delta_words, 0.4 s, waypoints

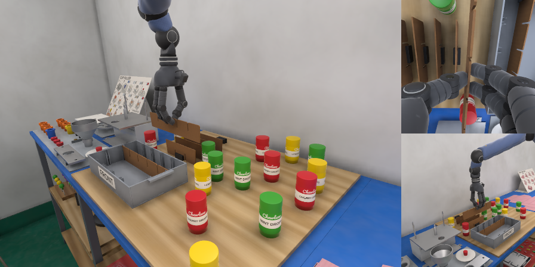R -112 213 818, -3 100 -3, -75 -5 -66, 0, tips 0 -10 176, 15 10 177, -15 10 178. Base. Camera 388, -2 32 95, 100 5 0

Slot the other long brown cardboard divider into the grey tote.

R left 111 down 22 near 101 tipnear 1t500513494i500490496m500489495 B500500500
